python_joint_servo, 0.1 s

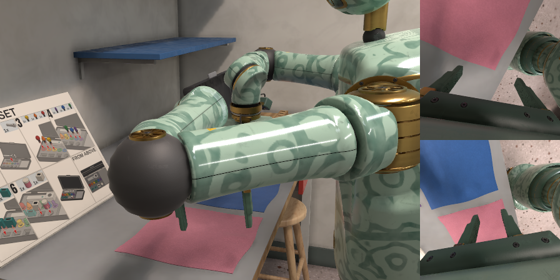R joints 105 31 -89 130 -126 116 -24, 369 -103 123, 0 -7 -100, -100 9 -1, 46. L joints 99 47 -89 133 124 -101 39, 367 137 99, -8 -12 -99, -98 -18 11, 110. Torso joints 222. Base. Camera 135 863 469, 30 -91 -27, -95 -31 -1
right.servo_j([1.837, 0.535, -1.557, 2.268, -2.194, 2.025, -0.421])
right.gripper.move(0.046)
left.servo_j([1.734, 0.812, -1.546, 2.325, 2.157, -1.771, 0.675])
left.gripper.move(0.110)
torso.move(0.222)
base.move(0.000, 0.000, 0.000)

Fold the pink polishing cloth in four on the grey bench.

right.servo_j([1.833, 0.536, -1.559, 2.268, -2.196, 2.023, -0.421])
right.gripper.move(0.045)
left.servo_j([1.821, 0.716, -1.652, 2.344, 2.108, -1.780, 0.666])
torso.move(0.223)
